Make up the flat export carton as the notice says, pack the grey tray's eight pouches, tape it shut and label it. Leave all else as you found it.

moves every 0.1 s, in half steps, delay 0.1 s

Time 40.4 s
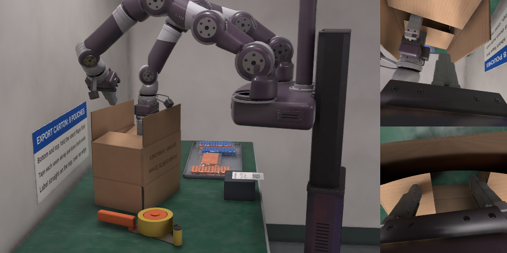C514 R465612663498600500468500405093e507498666 L437574647521575563405500532000e481492598

hold
hold
L501498501
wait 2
L503506500
L502542496500504500500
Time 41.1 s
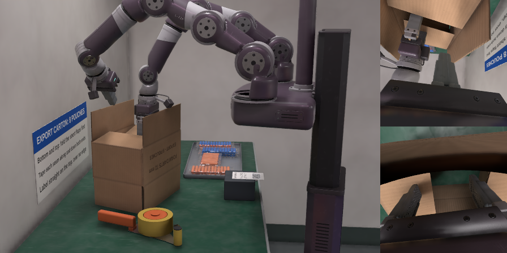C514 R465612663498600500468500405093e507498666 L437574647521574563405500532000e481492598

L500584492500510500500
L499606487500514500500
L501606489500514500500
L503592494500510500500
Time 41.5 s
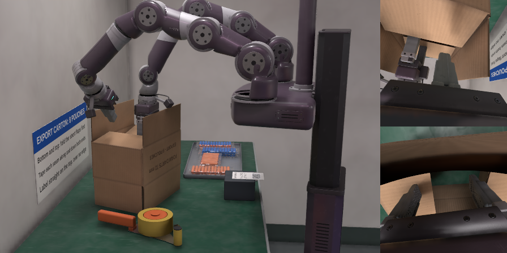C514 R465612663498600500468500405093e507498666 L437591646527574561408500539000e475503599

L506576500
L506564503500502503500
R501500499 L506554503
R498500491500506500500 L506538503
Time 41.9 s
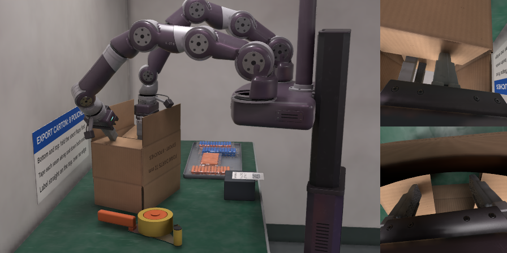C514 R465612663498600501468500405094e507498666 L437606646529574561410500543000e471517600

R492500483500512500500
R490500477500516500500
R490500477499516501500
R494500484
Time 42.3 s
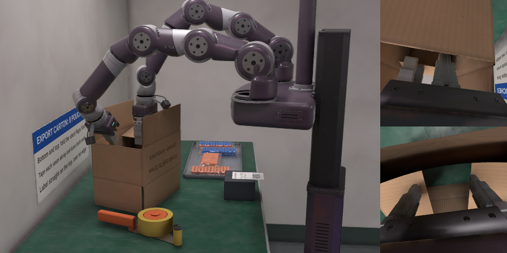C514 R464612660499600502460501408094e507500664 L437610646529574561410500543000e471520600

R499500493499504501500
L501500499
hold
L504500499
R510500502499498501500 L511500501500498500500
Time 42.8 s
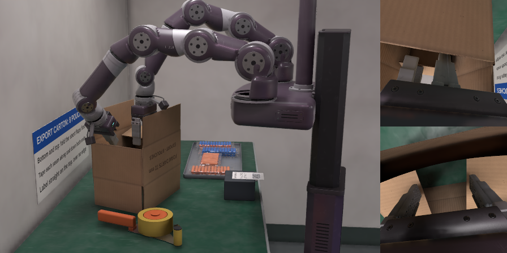C514 R463612659499600502457501410094e507500663 L437610646528574561410500543000e471520600

R520500507 L521500502500496500500
R528500510500496500500 L527498505
R528498510500496500500 L529498506499496501500
R528500510499496499500 L528498507499496501500
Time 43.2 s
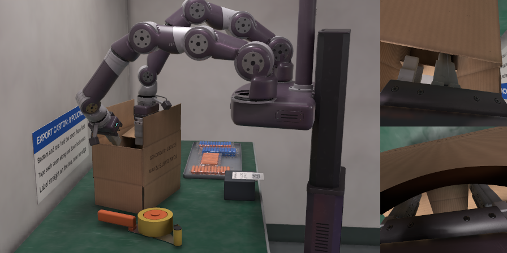C514 R465612659498600501459500409093e508498664 L440610647527574561409500541000e472517601

R526500511 L528498507500496500500
R528500513500496500500 L528498507499496499500
R525500512 L524492505499496499500
R518500508500498500500 L514464503
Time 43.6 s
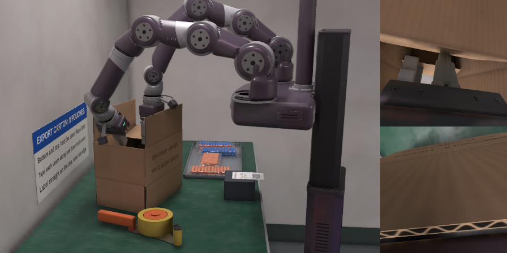C514 R470612661498600501462500408093e509496665 L446610648525574562408500538000e473513602

L501432501
L493414501
L491410502
L491410502
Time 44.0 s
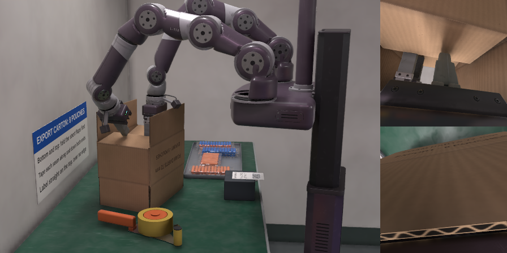C514 R472612662498600501463500407094e510495665 L446599648525574562407500537000e476504601

L491410502
L493412501
L493418501
L497448503
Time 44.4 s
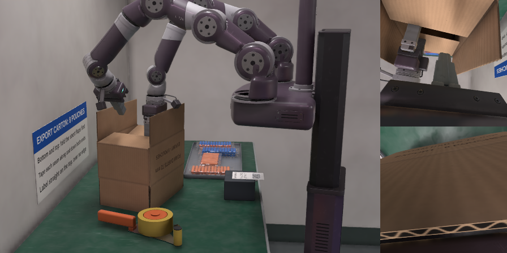C514 R472612662498600501463500407094e510495665 L444580648525574562407500537000e481493600

L501480501
hold
hold
L500542497501502501500
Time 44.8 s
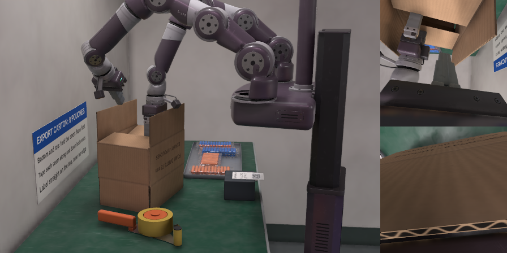C514 R472612662498600501463500407094e510495665 L444574648525574562407500538000e483490599

L497586494
L495610494500504500500
L495608494
L499594496499502501500
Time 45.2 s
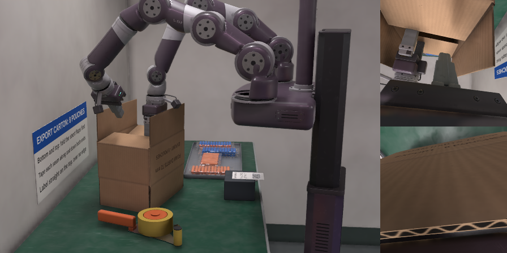C514 R472612662498600501463500407094e510495665 L443588647526574562408500539000e478500600

L503578500
L506566503
R503500500 L505556506
R493500498500502500500 L506536503
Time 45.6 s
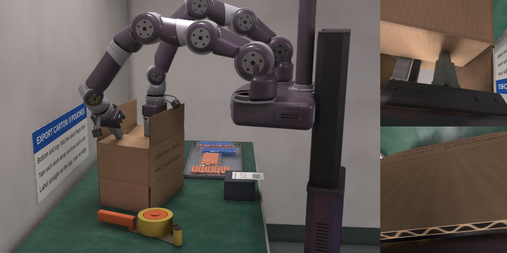C514 R472612662498600501463500407094e510495665 L442605647527574561409500540000e473513601

R482500495500504500500 L504514502500500500500
R475500490499504501500 L500502500
R478500490499504501500 L499492499
R486498494 L497454500
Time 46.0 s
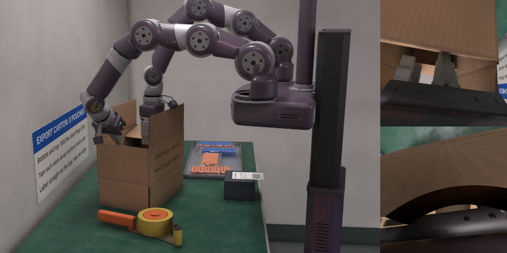C514 R469612661499600501461501408094e509497665 L442610648527574561409500541000e472516601

L493410501
L491384502
L491380502
L491380502
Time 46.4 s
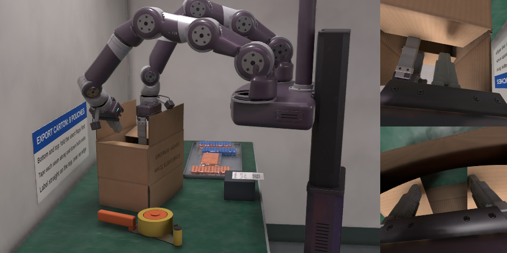C514 R467612660499600501460500408093e508498664 L441598648527574561408500540000e475506601

L491388502
L496428501
hold
L503494500
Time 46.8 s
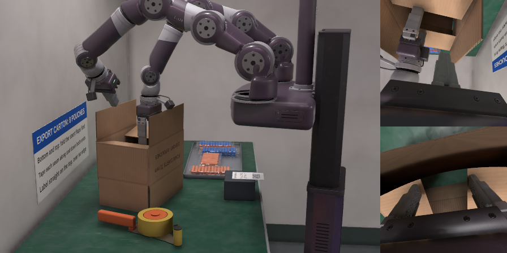C514 R467612660498600501460500408094e508498664 L439574648527575561408500540000e480494599

hold
L497498506
L463498525500498500500
L428500546
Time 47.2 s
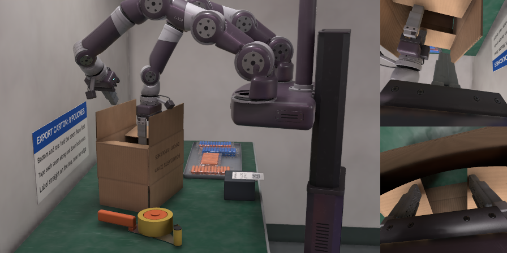C514 R467612660498600501460500408094e508498664 L438574648527574561409500541000e480495599

L423510552500498500500
L431520546
L462528529501496501500
L508538506
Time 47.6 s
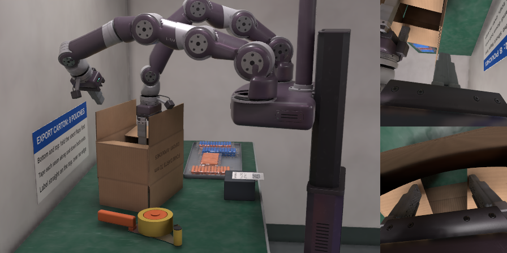C514 R467612660498600501460500408094e508498664 L423576657527575561408501540000e472516604

L540538488
L552530480
R503500500 L551526478
L549530480
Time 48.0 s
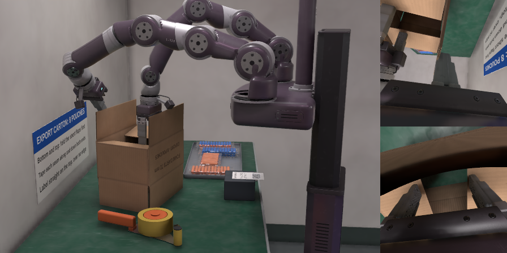C514 R467612660498600501460500408094e508498664 L428583656526574562408500538000e474512604

L546536482
L545544484
R497480503 L537548488
R498436504 L527550491497502500500
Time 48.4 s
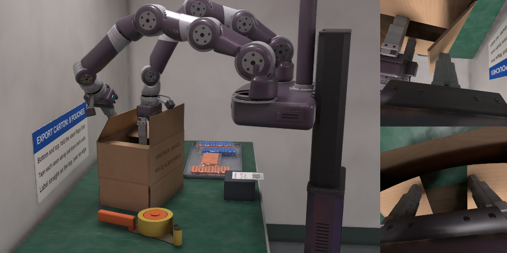C514 R468612660499600501460500408094e508498664 L436589653525574563407499538000e476506602

R504400510 L516550496
R512390519 L507546499
R519390526 L504544502
R526392528501500501500 L500542503
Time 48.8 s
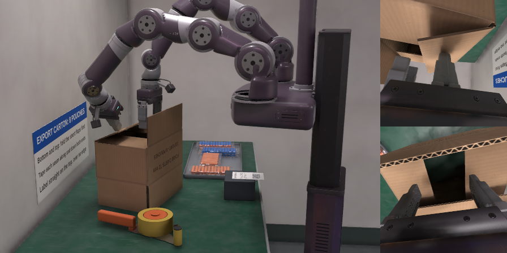C514 R468596662498600501460500408094e515486666 L440599651526574562408500539000e475509602

R542406519504500507500 L500534503
R568436500509500516500 L500520503
R590466483513500523500
R600484474514498528500 L501508501500500500500
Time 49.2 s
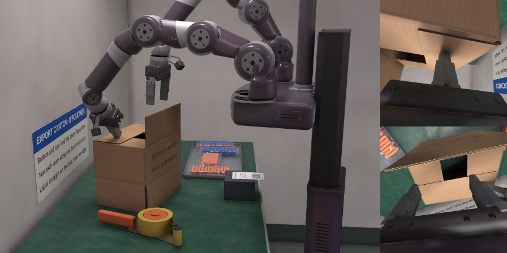C514 R476577665491600504460500408094e530471668 L440604651526574562408500539000e473514603

R589506473510498526500
R566538478506498519500
R530554489504498510500 L500508503
R487542506501500504500
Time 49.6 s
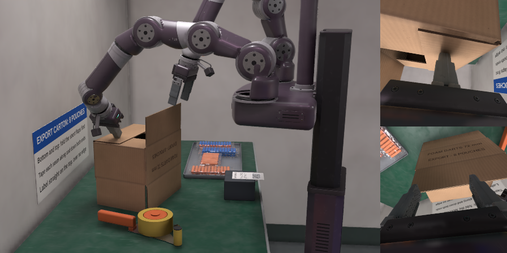C514 R493577661474596511461500408094e544465664 L440604651526574562408500539000e473515603

R457522521
R445514526
R444514524
R448518523
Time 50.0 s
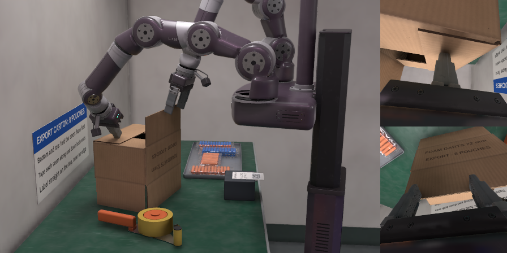C514 R488586663472595512461500408094e537470664 L440604651526574562408500539000e473514603

R452524522
R455532519
R460542518
R465550515
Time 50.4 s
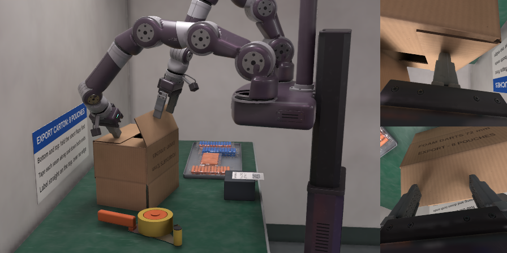C514 R478591667472595511462500408094e528476665 L439604652525574562408499539000e473514603

R475556512
R484562509
R493554507
R501532501
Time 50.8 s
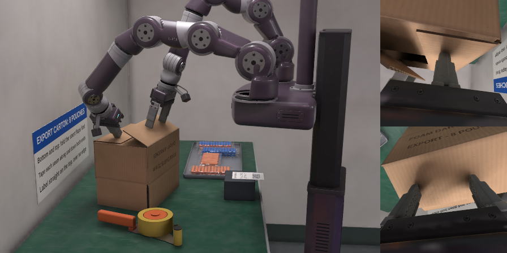C514 R471601670471595511461498408094e521485667 L440604652526574562408500539000e473514603

R509498498 L494488500499500501510
R517458495 L487446504499500501506
R521428500 L490412501499500501522
R521416511 L509404489
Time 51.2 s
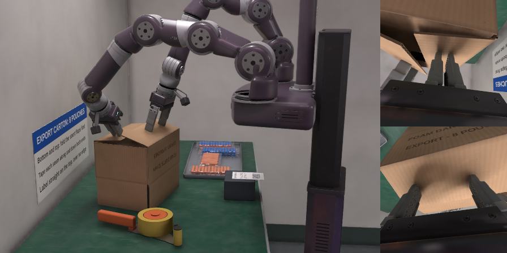C514 R472601670471595512461499408094e522485666 L439600652526574562408500539003e474512603

R518418529 L529416479500500500540
R516428547 L541434474500502500531
R513436561 L544446471500502500540
R510440567 L544452471499502499532
